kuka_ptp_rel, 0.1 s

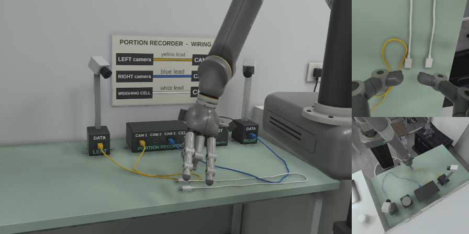R joints -7 41 27 131 -31 8 -125, 380 271 854, -3 25 -97, -100 3 4, 23, tips 0 -24 158, 30 125 157, 0 22 160, -30 125 157. Torso joints 828. Camera -496 476 1225, 95 -18 -25, -17 -98 4

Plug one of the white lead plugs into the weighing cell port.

; hold
